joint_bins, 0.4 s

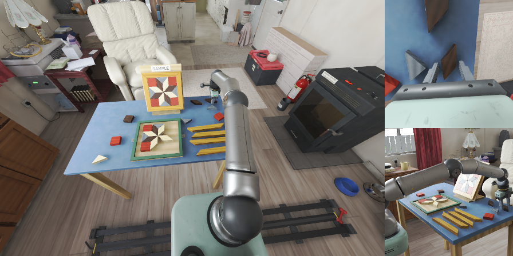R joints 13 70 18 41 -18 60 -89, 797 -88 24, 19 0 -98, 98 -2 19, 50. Torso joints 464. Base. Camera 8 142 689, 62 -6 -78, -10 -99 0

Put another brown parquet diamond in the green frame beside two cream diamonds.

128 128 128 128 128 128 128 75 128 128 128 128
